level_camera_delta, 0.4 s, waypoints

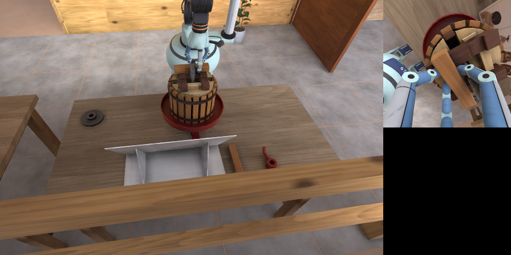R 34 525 800, -2 100 -5, -79 -4 -61, 31, tips 0 -21 145, 26 15 147, -18 9 144. Base. Camera 809, 1 76 65, 100 -2 0

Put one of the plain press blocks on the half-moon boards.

R500500500500500500507t500496500i504502500m496503500 B500500500
